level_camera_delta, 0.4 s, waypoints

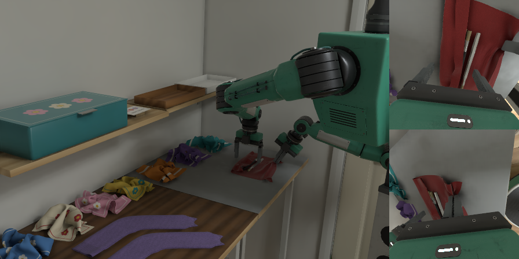R 388 668 1724, -42 87 25, 73 49 -48, 2. L 254 656 1715, -1 100 0, 86 0 -52, 97. Base. Camera 689, 1 30 96, 100 -3 0

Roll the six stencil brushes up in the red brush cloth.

R500500500500500500498 L500503501500500500500 B500500500
